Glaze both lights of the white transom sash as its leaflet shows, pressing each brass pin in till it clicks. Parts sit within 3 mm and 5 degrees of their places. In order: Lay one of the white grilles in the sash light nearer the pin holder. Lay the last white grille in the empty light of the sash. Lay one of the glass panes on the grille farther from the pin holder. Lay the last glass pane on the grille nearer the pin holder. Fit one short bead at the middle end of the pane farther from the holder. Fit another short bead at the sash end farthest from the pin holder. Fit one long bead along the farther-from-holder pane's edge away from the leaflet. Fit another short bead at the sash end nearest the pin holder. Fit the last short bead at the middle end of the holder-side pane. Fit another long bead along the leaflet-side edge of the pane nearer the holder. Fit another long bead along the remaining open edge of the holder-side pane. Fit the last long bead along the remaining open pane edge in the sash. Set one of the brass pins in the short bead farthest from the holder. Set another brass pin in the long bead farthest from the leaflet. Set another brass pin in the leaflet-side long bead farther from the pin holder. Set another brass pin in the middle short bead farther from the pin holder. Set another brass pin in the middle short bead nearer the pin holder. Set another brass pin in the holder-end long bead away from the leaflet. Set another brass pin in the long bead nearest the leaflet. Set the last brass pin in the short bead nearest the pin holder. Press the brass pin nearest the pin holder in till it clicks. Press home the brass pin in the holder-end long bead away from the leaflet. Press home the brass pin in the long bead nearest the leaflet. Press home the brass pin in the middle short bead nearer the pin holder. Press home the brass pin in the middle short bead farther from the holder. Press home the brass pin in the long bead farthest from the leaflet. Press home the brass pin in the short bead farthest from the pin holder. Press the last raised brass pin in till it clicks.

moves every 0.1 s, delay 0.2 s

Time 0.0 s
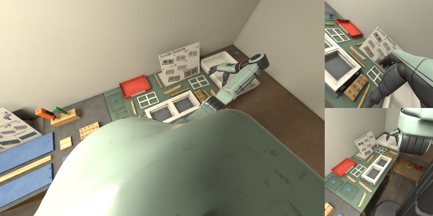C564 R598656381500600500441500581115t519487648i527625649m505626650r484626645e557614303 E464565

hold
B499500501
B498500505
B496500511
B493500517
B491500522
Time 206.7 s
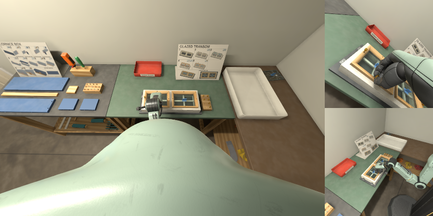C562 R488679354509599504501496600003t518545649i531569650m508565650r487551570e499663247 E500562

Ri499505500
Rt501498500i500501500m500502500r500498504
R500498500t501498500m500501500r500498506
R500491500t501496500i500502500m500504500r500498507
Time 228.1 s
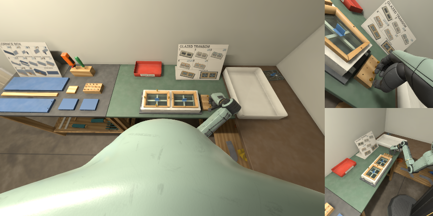C562 R597683355517598507500493600020t519537649i531576650m508576650r487548580e529656271 E500562

R499513499500501500500
R499515500
R499514500t501504500i500499500m500498500
R500512500t501507500i500495500m500495500
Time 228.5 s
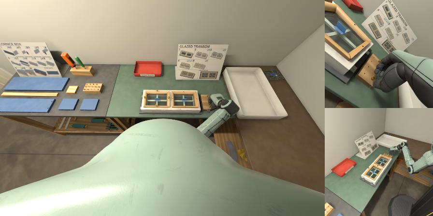C562 R597688355517598507501493600020t519537649i531576650m508576650r487548580e528656270 E500562

R500509500m500495500
R500505500t500506500i500495500m500495500
Rt500505500i500495500m500495500
Rt500500499i500495500m500495500
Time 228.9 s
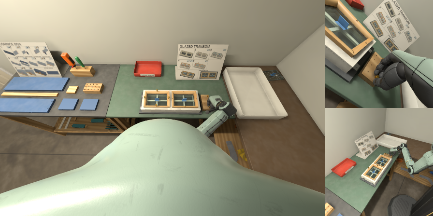C562 R597692355517598507500493600009t520543649i531571650m508571650r487548580e527657269 E500562

Rt500500499i500494500m500495500
Ri500499500m500494500
Rt500506499i499499499m500499499
R500501499t501510498i499498499m500500499r500500497
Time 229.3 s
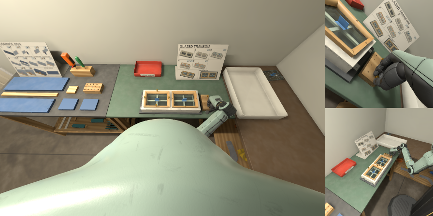C562 R597691355517598507501493600004t520543649i531567651m508565650r487548580e527657269 E500562

Ri499497499m500500498r500500496
Rt501508498
Rt500506498m499496498r500500496
hold
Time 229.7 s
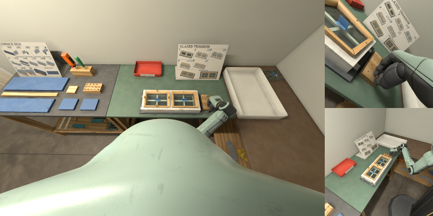C562 R597691355517598507500493600001t520546649i531568650m508566650r487548576e527657269 E500562

Rm500497499r500500497
R500499500r500501497
R500493500
R500486501i499495498r500501498
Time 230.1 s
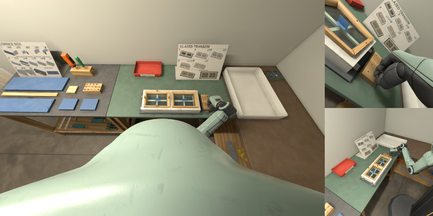C562 R597691355517598507500493600001t519546648i531568650m508565649r487549572e527657269 E500562

R500480501
R497476501r500502499
R486471503
R472468506500500501500
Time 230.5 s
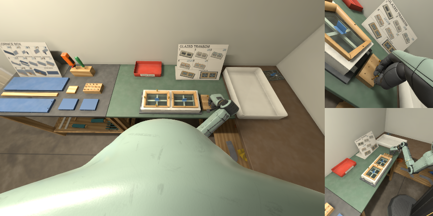C562 R596682356518598507501493600001t519546648i531567650m508565649r487551570e528656270 E500562

R458471509500500502500
R450476510499500502500
R445482511499500502500
R443488512500500503500
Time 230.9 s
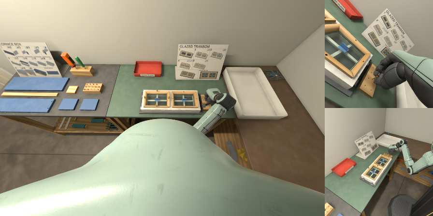C562 R580671359516598507501493600001t519546648i531567650m508565649r487551570e523657271 E500562

R442492513500499503500
R442494512499499503500
R442497512499500503500
R443500512500500503500t502506499
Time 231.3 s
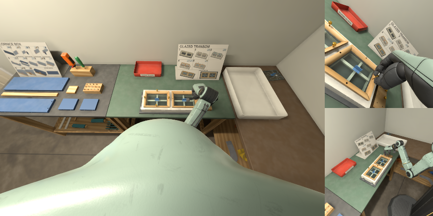C562 R555666364513599506501494600001t519546648i531567650m508565649r487551570e514659271 E500562

R446503512500500503500
R450507510
R463510508500499502500
R478511505
